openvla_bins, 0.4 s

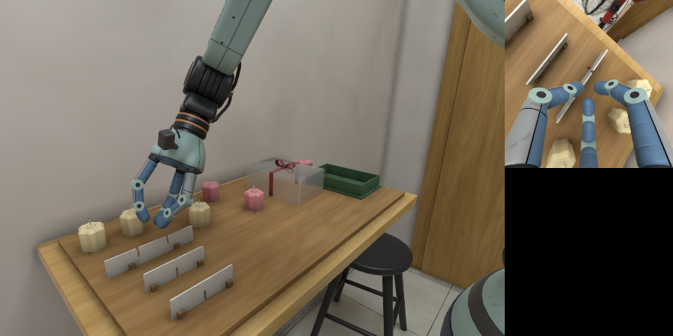R -160 81 493, -32 93 -16, -82 -19 54, 18, tips 0 -17 147, 15 8 146, -15 8 146. Base. Camera 1086, 0 -95 -30

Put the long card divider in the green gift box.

123 137 131 121 158 137 33 128 128 128 128 128 128 128 128 128 128 128 128
